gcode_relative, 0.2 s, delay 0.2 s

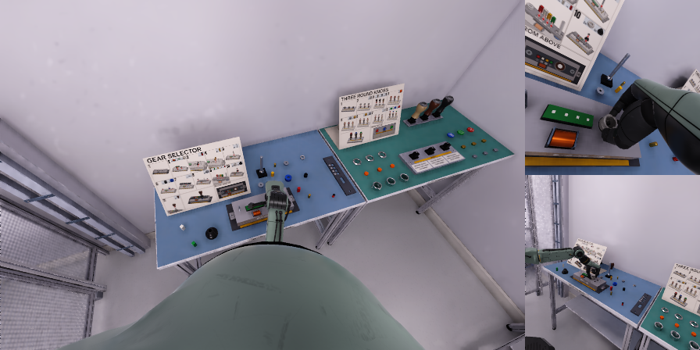R 599 23 916, 6 0 -100, 100 7 6, 16, tips 20 32 149, 20 81 150, 8 54 76, -14 51 67. Base. Camera 102 8 1813, 58 6 -81, 11 -99 0

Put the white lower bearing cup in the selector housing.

G91 G1 X0.3 Y0.2 Z0.0 A0.0 B0.0 C0.0 S0.5
